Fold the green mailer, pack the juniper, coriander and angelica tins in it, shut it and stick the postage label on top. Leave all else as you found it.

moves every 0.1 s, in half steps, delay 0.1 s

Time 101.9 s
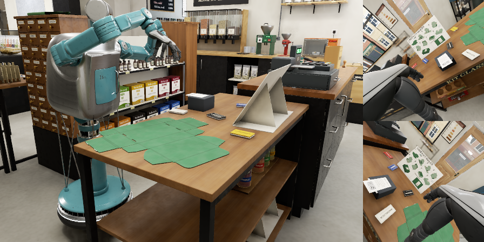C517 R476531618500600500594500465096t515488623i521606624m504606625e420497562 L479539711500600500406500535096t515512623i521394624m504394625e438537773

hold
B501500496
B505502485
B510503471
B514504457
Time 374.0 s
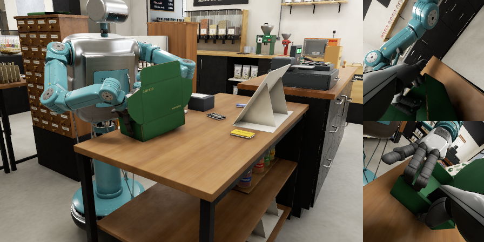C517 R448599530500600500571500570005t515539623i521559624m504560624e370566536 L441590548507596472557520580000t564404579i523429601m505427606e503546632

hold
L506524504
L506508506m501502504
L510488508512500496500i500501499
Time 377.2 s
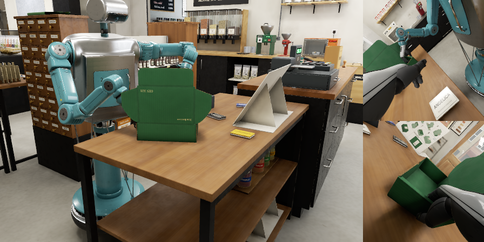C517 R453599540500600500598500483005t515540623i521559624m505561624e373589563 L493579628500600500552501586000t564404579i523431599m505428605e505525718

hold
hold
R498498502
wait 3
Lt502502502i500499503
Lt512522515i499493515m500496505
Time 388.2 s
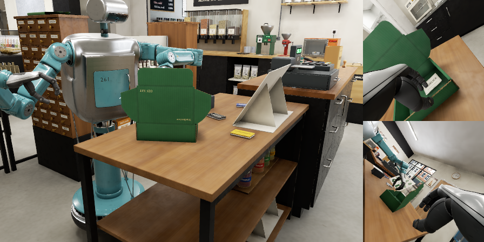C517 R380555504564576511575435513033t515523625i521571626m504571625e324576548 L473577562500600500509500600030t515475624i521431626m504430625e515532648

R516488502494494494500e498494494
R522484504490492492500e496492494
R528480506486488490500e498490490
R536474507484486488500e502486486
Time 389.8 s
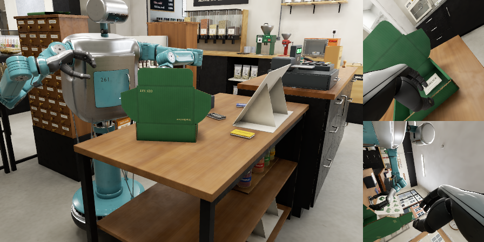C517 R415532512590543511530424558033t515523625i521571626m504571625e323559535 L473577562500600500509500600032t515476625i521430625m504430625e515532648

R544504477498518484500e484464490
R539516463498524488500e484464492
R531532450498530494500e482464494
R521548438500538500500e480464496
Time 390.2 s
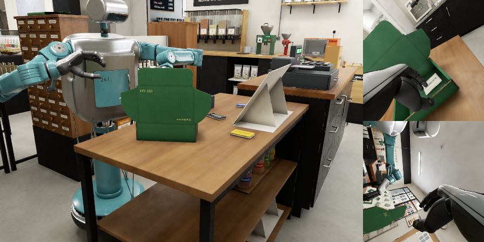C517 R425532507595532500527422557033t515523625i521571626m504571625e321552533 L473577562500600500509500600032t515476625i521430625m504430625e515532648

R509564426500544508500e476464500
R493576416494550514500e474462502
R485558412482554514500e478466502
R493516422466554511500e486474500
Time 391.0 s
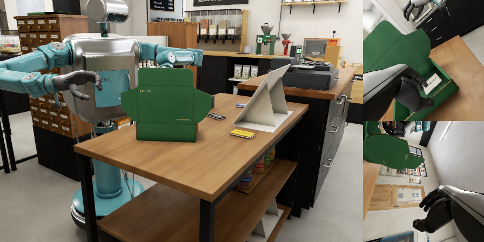C517 R426544475568530433569444545033t515523625i521571626m504571625e315540532 L473577562500600500509500600032t515476625i521430625m504430625e515532648

R488490484457530541500e498486498
R484502494461524547500e500488498
R474512498473520554500e496484500
R458524495501520546500e492480502
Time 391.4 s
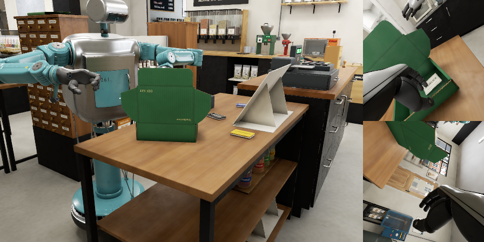C517 R423542471543522412590480539033t515523625i521571626m504571625e315537532 L473577562500600500509500600032t515476625i521430625m504430625e515532648

R442540491534520529500e486482506
R438546491556522511500
R440542497564524503500
R446536511562520501500
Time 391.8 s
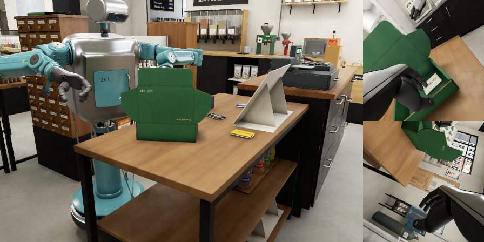C517 R413549469526539412596498527033t515523625i521571626m504571625e312533533 L473577562500600500509500600032t515476625i521430625m504430625e515532648

R452530521560516499500
R458522529558514497500
R463516535554510497500
R469510540550508497500
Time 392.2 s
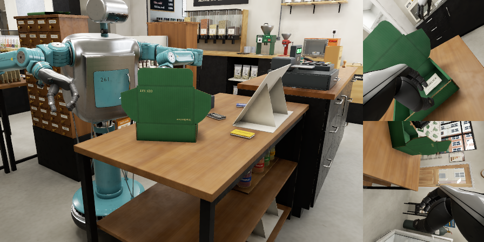C517 R400558474514577438599489509033t515523625i521571626m504571625e308530535 L473577562500600500509500600032t515476625i521430625m504430625e515532648

R475504542546506497500
R479498542542502497500
R481492540538500495500
R483488538534500495500
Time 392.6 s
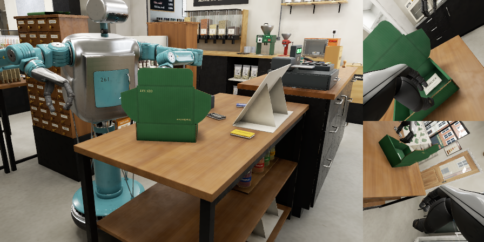C517 R395559483514592463599485501033t515523625i521571626m504571625e306529537 L473577562500600500509500600032t515476625i521430625m504430625e515532648

R487488534532500495500
R490488530526498496500
R492488526522498496500
R492488522518498496500
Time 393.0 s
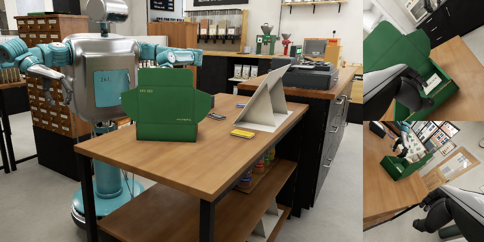C517 R392557492518598488598481497033t515523625i521571626m504571625e304528538 L473577562500600500509500600032t515476625i521430625m504430625e515532648

R494490518514498496500
R496494512510498498500
R498496506
R500498502502500500500
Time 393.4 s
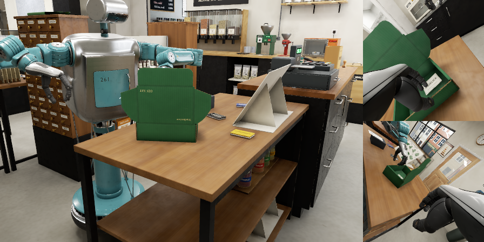C517 R391555496521598498598479496033t515523625i521571626m504571625e303527539 L473577562500600500509500600032t515476625i521430625m504430625e515532648

hold
hold
hold
L500522502t500497500i500501500m500501500
L500544504t500492498i500503499m500502499
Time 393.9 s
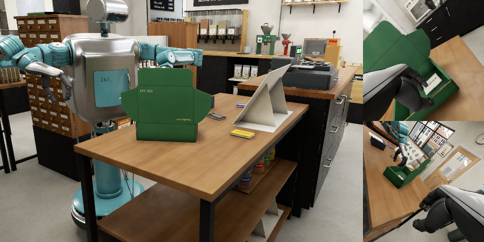C517 R391555497521598499598479496033t515523625i521571626m504571625e303527539 L473577562500600500509500600032t515476625i521430625m504430625e515532648

L500556504t500495500i500504500m500505500
L500554502t500496500i500507500m500507500
L500546500i500508501m500504501e498518502
L498536500t500497500i500504500m500505500
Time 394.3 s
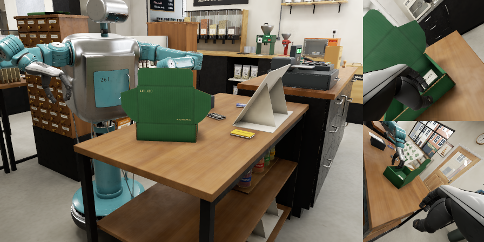C517 R391555497521598499598479496033t515523625i521571626m504571625e303527539 L473587563500600500509500600021t515470624i521434625m504434625e514537649

L500522500t500497500i500505500m500505500
L500512500t500496500i500506500m500506500
Lt500496500m500505500
Lt499496500i500506500m500506500
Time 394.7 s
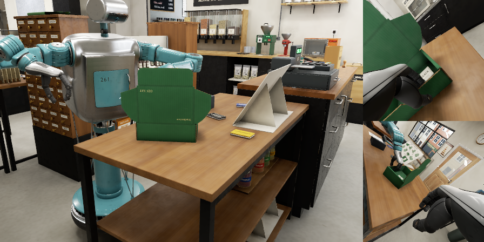C517 R391555497521598499598479496033t515523625i521571626m504571625e303527539 L473592563500600500509500600011t516467624i521442626m504441626e514539649

Lt499496500i500501500m500506500
Lt500496500m500506499
Lt500495500m500501499
Lt500497499i500504499m500502499
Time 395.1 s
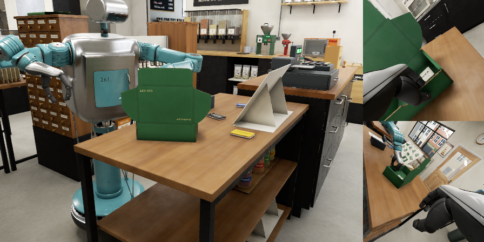C517 R391555497521598499598479496033t515523625i521571626m504571625e303527539 L473592563500600500509500600002t515463625i521445626m504447626e514539649

L506500504500506500500t501490496i499509497m501505498
L512500506500514500500t502483493i499513495m501508496
L520498508500524500500t502481492i499513495m501509496
L526498510500532500500t502481492i499513495
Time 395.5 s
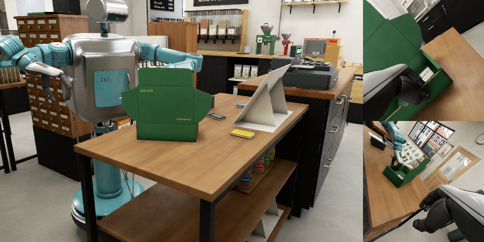C517 R391555497521598499598479496033t515523625i521571626m504571625e303527539 L474592563500600500514500599000t515461624i521448625m504447626e514539650

L530500508500534500500
L530500506500534500500i499513494
L530500504500536500500
L530500504500536500500
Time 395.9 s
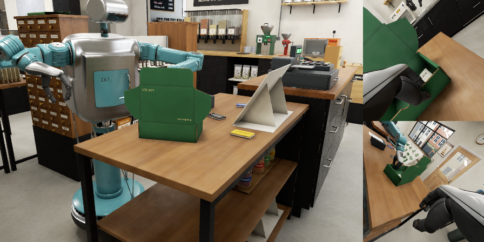C517 R391555497521598499598479496033t515523625i521571626m504571625e303527539 L478592565500600500534500594000t516461624i521448625m504449625e516537654

L530500502500536500500
L530500500500536500500
L530500498500536500500
L530500496500536500500
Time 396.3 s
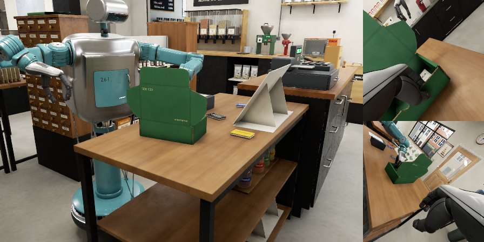C517 R391555497521598499598479496033t515523625i521571626m504571625e303527539 L486592565500600500559500581000t516461624i521448625m505449625e515538653

L530500494500536498500
L528500492500536498500e489498466
L528500492500536500500m500505497
L528500490500536500500
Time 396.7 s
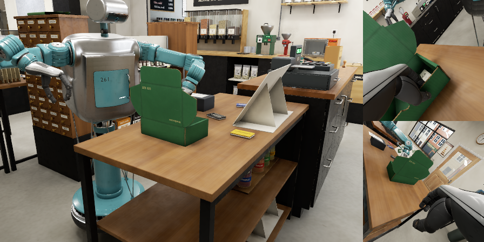C517 R391555497521598499598479496033t515523625i521571626m504571625e303527539 L492592564500600500577500563000t516461624i521448625m505450625e513540648

L526500488500536498500
L524500486500534498500
L520500486500528498500
L514500490500522500500
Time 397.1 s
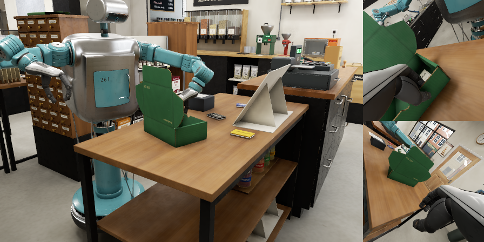C517 R391555497520598499598479496033t515523625i521571626m504571625e303527539 L497592562500600500591500542000t516461624i521447625m504449625e509540639

L508498494
L504498498500504498500
hold
Lt500481492m500505498
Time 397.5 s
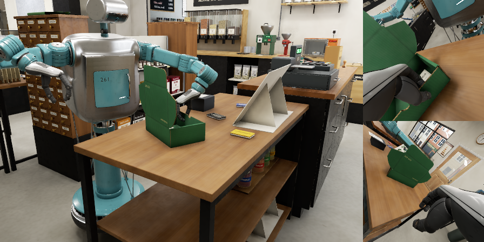C517 R391555497521598499598479496033t515523625i521571626m504571625e303527539 L499592561500600500595501532000t516461624i521447625m504449625e506539633

hold
Lt500490497i499507498m500502499
Lt501500500i500501500m501500500
Lt500501500i500499500m500499500
Lt500501499i500498499m500498499
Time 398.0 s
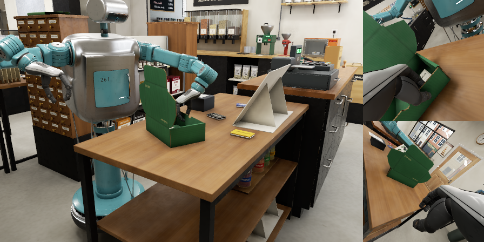C517 R391555497521598499598479496033t515523625i521571626m504571625e303527539 L499592561500600500595500533000t516461624i521447626m504449626e506539633

Lt500501499i500498499m500498499
Lt500502500i500497500m500497500
Lt499509500i500491500m500489500
Lt499511500i500489500m500488500
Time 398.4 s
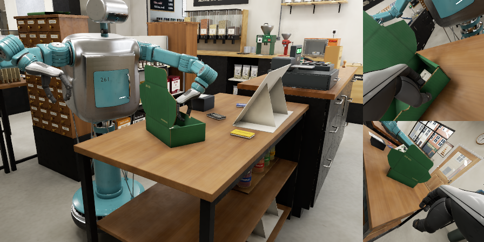C517 R391555497521598499598479496033t515523625i521571626m504571625e303527539 L499592561500600500595500532004t516464624i521444625m504446625e506539633

Lt499508500i500491500m500489500
hold
hold
hold
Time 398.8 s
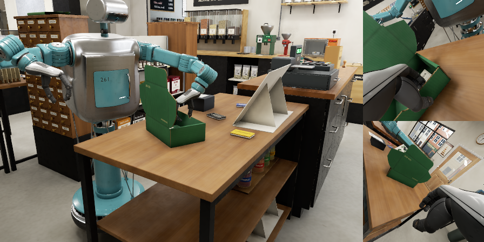C517 R391555497521598499598479496033t515523625i521571626m504571625e303527539 L499592561500600500595500532026t515474624i521433625m504433625e506539633

hold
hold
L500484500t500506500i500494500m500494500
L500454500t500507500i500492500m500492500
L504432508500498500500t500505500i500495500m500495500
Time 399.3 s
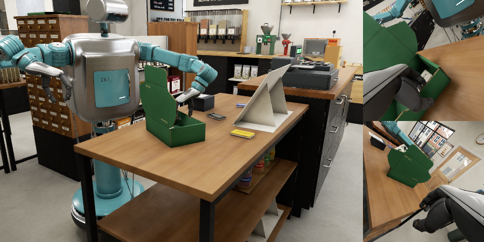C517 R391555497521598499598479496033t515523625i521571626m504571625e303527539 L499590561500600500595500532033t515477624i521430625m504429625e506539633

L510428522502492500500t500507500i500493500m500493500e523462532
L521442544500482502500t500511500i500489500m500489500
L535462571500472502500t500516500i500484500m500485500
L545478589500466502500t500518500i500483500m500483500
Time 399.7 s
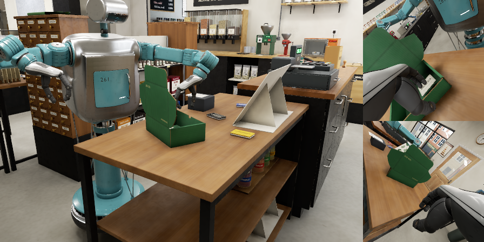C517 R391555496521598499598479496033t515523625i521571626m504571625e303527539 L502578565500600500592500538049t515485624i521421625m504421625e511532640

L546486597500462500500
L548486597500462500500m500494500e524490626
L548488599502462502500t500502500e512486622
R500500500 L548488599502462502500e500488620
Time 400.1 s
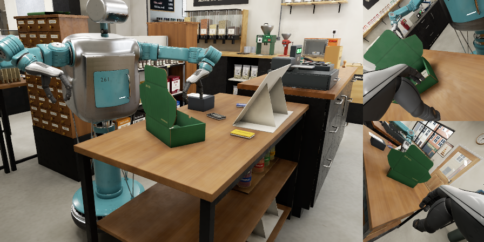C517 R391555497521598499598479496033t515523625i521571626m504571625e303527539 L512573587501600500577500564084t515502624i522404625m504404625e519531666

L548490599500462500500e492488614
L550492597500464500500
L554498595502470500500
L561504593502476500500
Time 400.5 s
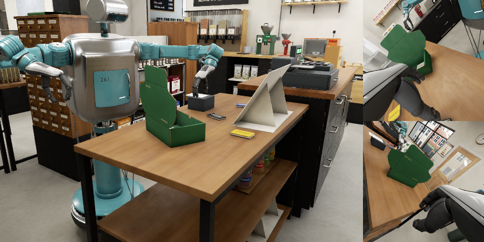C517 R391555497521598499598479496033t515523625i521571626m504571625e303527539 L523571608500600500557500582084t515502624i522404625m504404625e518529690

L563510593500480500500
L565512593500482500500
L565512593500482500500
L565512591502482500500
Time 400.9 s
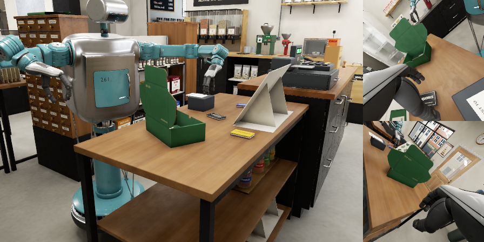C517 R391555497521598499598479496033t515523625i521571626m504571625e303527539 L536573627500600500545500589084t515502624i522404625m504404625e512528705

L567512591502482500500
L567512591500482500500
L565512593500482500500
L565512593502482500500
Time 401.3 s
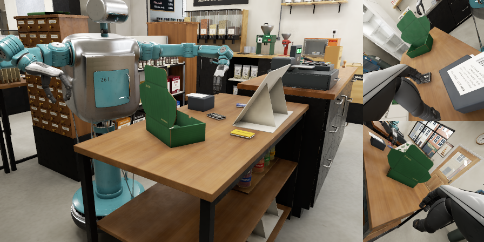C517 R391555497521598499598479496033t515523625i521571626m504571625e303527539 L550576646500600500533501595084t515502624i522404625m504404625e508526714

L565512591502482500500
L565512591502482500500
L565512591500482498500
L551510573502486498500
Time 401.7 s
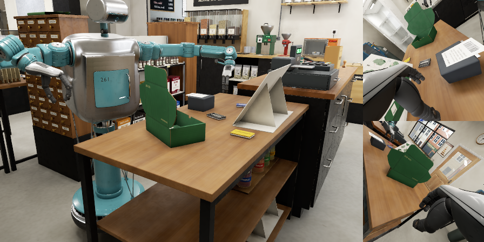C517 R391555497521598499598479496033t515523625i521571626m504571625e303527539 L563578665499600500520500598084t515502624i522404625m504404625e507526715

L525506536
hold
L500500498
hold
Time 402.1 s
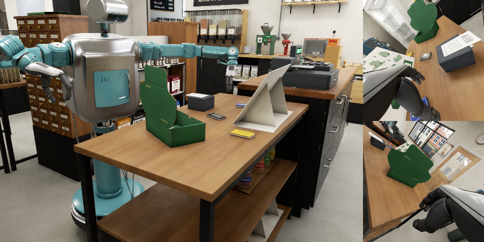C517 R391555497521598499598479496033t515523625i521571626m504571625e303527539 L568579672500600500516500599084t515502624i522404625m504404625e508527714

B501501500
B505508496
B514521490
B522533485
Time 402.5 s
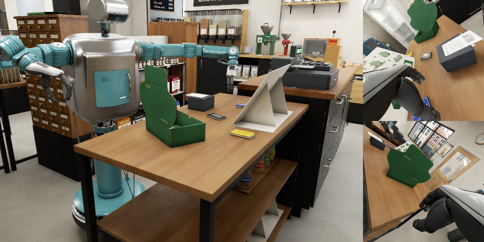C517 R391555497521598499598479495033t515523625i521571626m504571625e304527539 L570579671500600501516499599084t515502624i522404625m504404625e510527713

B525537483
B522533485
B515522489
hold
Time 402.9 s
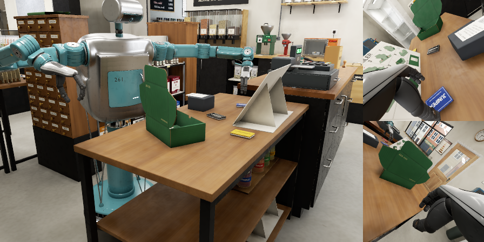C517 R403555498520598498597480491033t515523625i521571626m504571625e316527544 L590580664500600501521499598084t515502624i522404625m504404625e530527709

hold
hold
hold
hold
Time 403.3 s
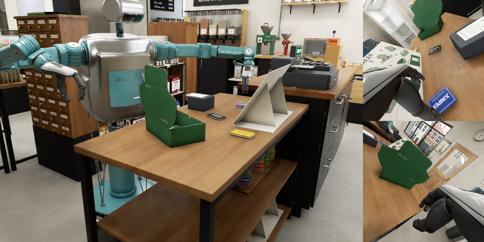C517 R402555498521598498597479491033t515523625i521571626m504571625e318527545 L590579663500600501521499598084t515502624i522404625m504404625e533527708

hold
hold
L504524500500496500500t500499500
L506550502498492500500t500494501i499503500m500502500
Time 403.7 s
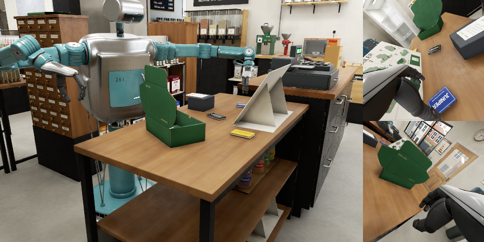C517 R403555498520598498597479491033t515523625i521571626m504571625e318527545 L590580663500600501521499598084t515502624i522404625m504404625e532527708

L504566502t500497500i500502500
L502568502t500496500i500502500
L500564500t501488500i500508501m500505500
L500556500t500497500i500505500
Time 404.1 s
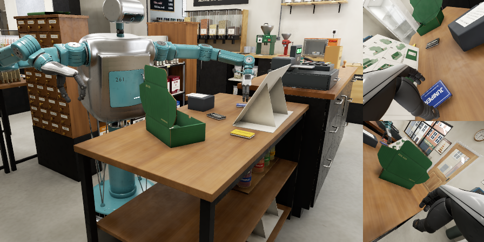C517 R403555498520598498597479491033t515523625i521571626m504571625e318527545 L591591663500600500518500598078t515498625i521406625m504406625e533529707

L500540500t500496500m500505500
L500526498i500502499m500505500
L500514500i500504500m500505500
Lt500494500i500504500m500502500
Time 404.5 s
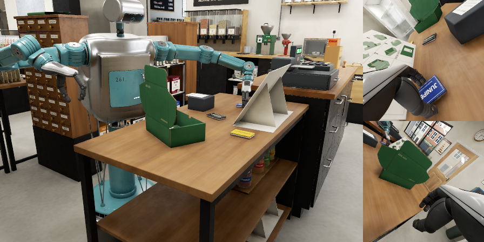C517 R403555498520598498597479491033t515523625i521571626m504571625e318527545 L591601663500600500518500598065t515492625i521412625m504412625e534532704

Lt500499500i500502500m500502500
Lt500496500i500504500m500502500
Lt501487498i500510499m500506499
Lt500497500i500504500m500504500
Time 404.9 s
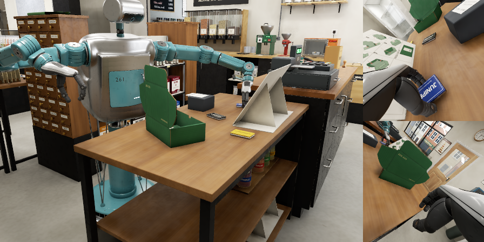C517 R403555498520598498597479491033t515523625i521571626m504571625e318527545 L591601663500600500518500598056t515488625i521418625m504416625e534532704

Lt500502500i500499500m500508500
Lt500493500i500505500m500502500
Lt501480497i500513499m500503499
Lt502469493i499518497m500506498
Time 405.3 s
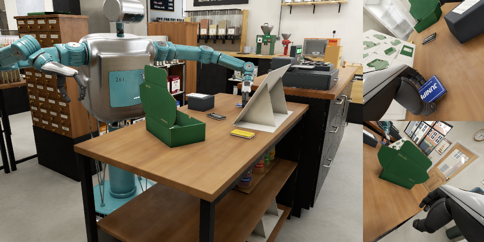C517 R403555498520598498597479491033t515523625i521571626m504571625e318527545 L591601663500600500518500598051t515486625i521421625m504420625e534532704

Li499518497m500508498
Lt502470493i499521496m500510498
Lt502471493
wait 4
L500498500
